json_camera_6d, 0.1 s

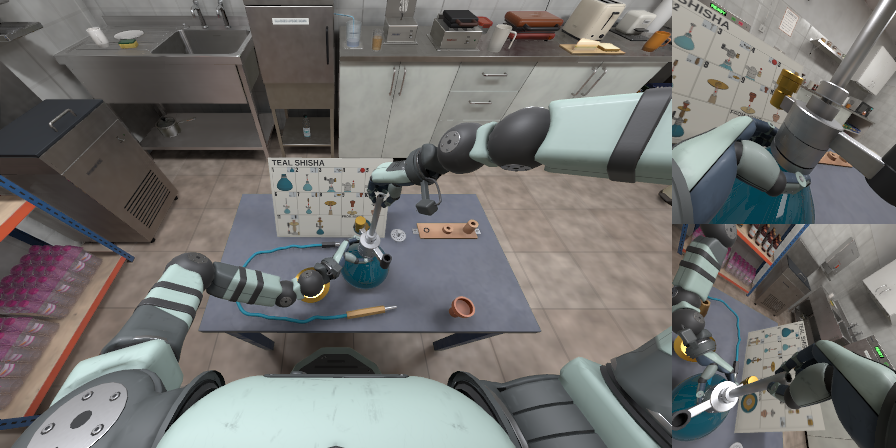R 99 -50 496, 0 55 83, -81 -49 33, 2, tips 13 31 103, 14 53 105, 6 37 52, -8 36 47. L 96 83 689, 97 5 23, 9 82 -57, 50, tips 14 -11 104, 18 -70 106, 4 -76 105, -10 -85 102. Base. Head 0 55. Camera 1459, 0 -57 -82
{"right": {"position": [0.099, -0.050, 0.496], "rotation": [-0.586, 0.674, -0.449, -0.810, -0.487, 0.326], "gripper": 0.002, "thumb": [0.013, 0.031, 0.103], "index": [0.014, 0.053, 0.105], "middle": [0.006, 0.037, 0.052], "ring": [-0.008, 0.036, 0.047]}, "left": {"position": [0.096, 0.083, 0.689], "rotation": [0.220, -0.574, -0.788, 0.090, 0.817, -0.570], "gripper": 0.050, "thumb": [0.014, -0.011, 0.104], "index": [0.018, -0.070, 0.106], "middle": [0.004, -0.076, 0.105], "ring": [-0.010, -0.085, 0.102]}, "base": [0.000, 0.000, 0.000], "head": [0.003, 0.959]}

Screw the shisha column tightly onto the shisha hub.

{"right": {"position": [0.100, -0.047, 0.497], "rotation": [-0.882, 0.398, -0.250, -0.470, -0.727, 0.501], "gripper": 0.000, "thumb": [0.018, 0.045, 0.098], "index": [0.015, 0.036, 0.099], "middle": [0.006, 0.037, 0.052], "ring": [-0.008, 0.037, 0.047]}, "left": {"position": [0.098, 0.084, 0.689], "rotation": [0.220, -0.573, -0.789, 0.088, 0.817, -0.569], "gripper": 0.035, "thumb": [0.011, -0.038, 0.098], "index": [0.018, -0.054, 0.104], "middle": [0.004, -0.066, 0.104], "ring": [-0.011, -0.079, 0.103]}, "base": [0.000, 0.000, 0.000], "head": [0.003, 0.958]}
